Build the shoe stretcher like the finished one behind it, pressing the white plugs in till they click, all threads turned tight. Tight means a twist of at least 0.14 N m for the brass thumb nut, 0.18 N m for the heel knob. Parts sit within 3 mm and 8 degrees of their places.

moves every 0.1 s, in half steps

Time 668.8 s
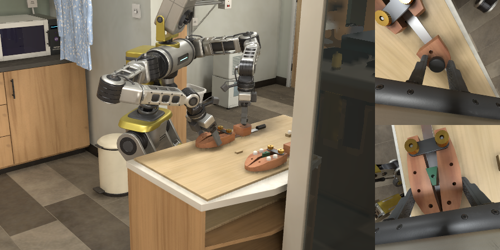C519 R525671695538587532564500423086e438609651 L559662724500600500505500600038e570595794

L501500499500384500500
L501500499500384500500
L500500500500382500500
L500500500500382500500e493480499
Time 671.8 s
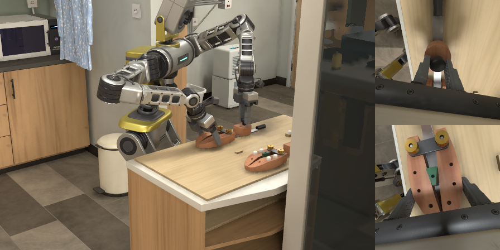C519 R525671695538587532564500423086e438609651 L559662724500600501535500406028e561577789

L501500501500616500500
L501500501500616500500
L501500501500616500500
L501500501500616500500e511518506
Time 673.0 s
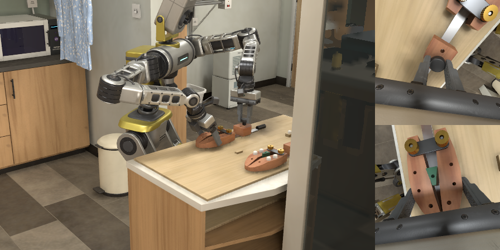C519 R525671695538587532564500423086e438609651 L559662724500600500422500563028e568591793

L501500501500616500500
L501500501500616500500
L500500500500616500500
L500500500500616500500
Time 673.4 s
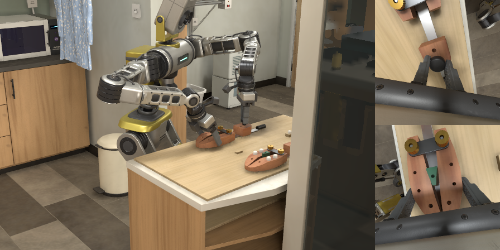C519 R525671695538587532564500423086e438609651 L559662724500600500486500599028e570594794

L500500500500618500500
L500500500500618500500
L500500500500616500500e501506501
L500500500500616500500
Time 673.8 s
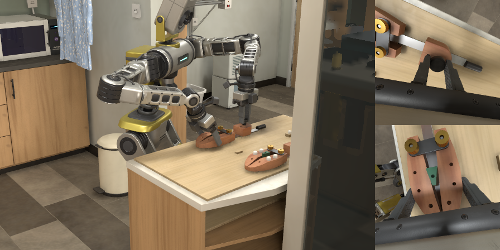C519 R525671695538587532564500423086e438609651 L559662724500600500574500567028e570597794

L500500500500610500500
L500500500500570500500
hold
hold
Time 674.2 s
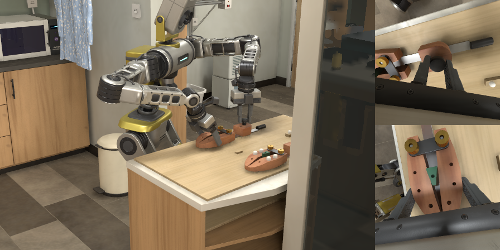C519 R525671695538587532564500423086e438609651 L559662724500600500598500521028e570598794

hold
L500500500500452500510
L500500500500404500500
L500500500500384500500e497484500
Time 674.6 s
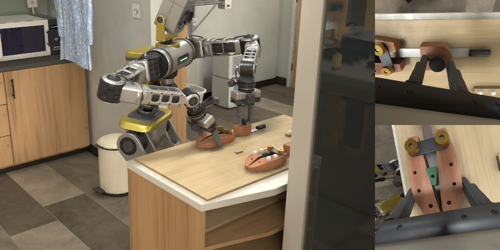C519 R525671695538587532564500423086e438609651 L559662724500600500585500553038e570598794

L500500500500384500500
L500500500500384500500
L499500499500384500500
L499500499500384500500
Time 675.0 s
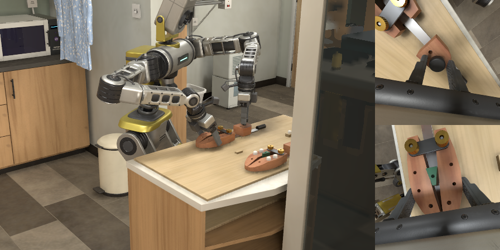C519 R525671695538587532564500423086e438609651 L559662724500600500515500599038e570595794

L500500500500382500500
L500500500500382500500e494480497
L500500500500384500500
L500500500500384500500
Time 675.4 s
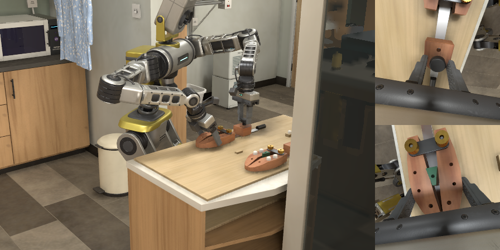C519 R525671695538587532564500423086e438609651 L559662724500600500443500582038e569591793

L500500500500384500500
L500498500500384500500
L500500500500382500500
L499500501500382500500e490476496
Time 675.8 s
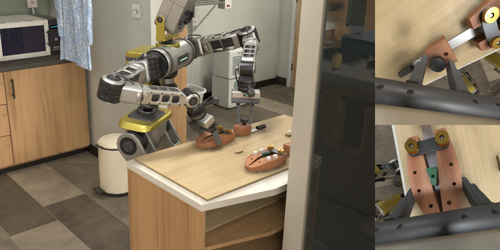C519 R525671695538587532564500423086e438609651 L559662724500600500400500498038e567588793

L500500500500384500500
L500500500500384500500
L500500500500384500500
L500498500500384500500
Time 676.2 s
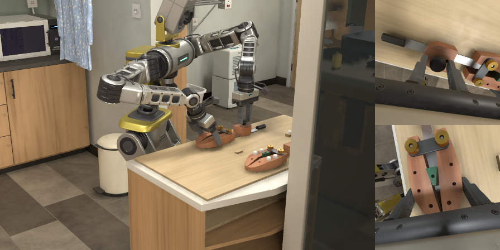C519 R525671695538587532564500423086e438609651 L559662724500600500436500423038e565583791

L500500500500384500500e484474490
L500500500500382500500
L499500499500382500500
L500500500500384500500
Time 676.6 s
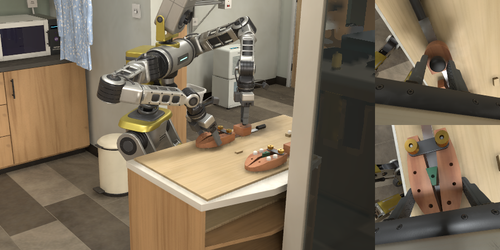C519 R525671695538587532564500423086e438609651 L559662724500600500518500402038e562578790

L500500500500384500500
L500500500500384500500
L500500500500392500500
L500500500500432500500
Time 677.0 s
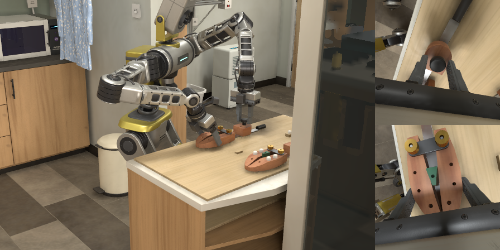C519 R525671695538587532564500423086e438609651 L559662724500600500585500448038e557573787

L500500500501474501500
hold
hold
L500500500500550500462
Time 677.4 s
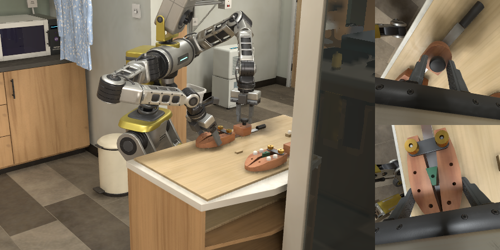C519 R525671695538587532564500423086e438609651 L559662724500600501591501458038e557573787

L500500500500598500500
L500500500500616500500
R500500500 L500500500500616500500
L500500500499618501500
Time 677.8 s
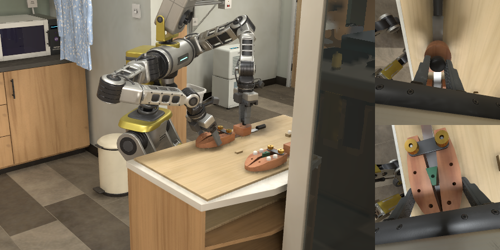C519 R525671695538587532564500423086e438609651 L559662724500600501545501411028e561578789

L501500501499618501500
L501500501500618500500e513518510
L501500501500616500500
L501500501499616501500
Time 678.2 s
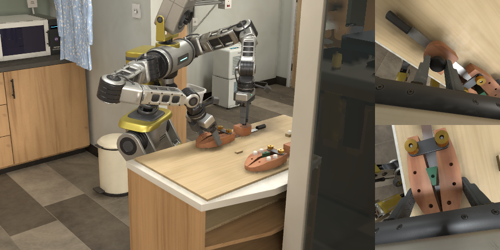C519 R525671695538587532564500423086e438609651 L559662724500600501451501413028e564583791

L501500501499618501500
L500500500499618501500
L500500500499616501500
L500500500499616501500
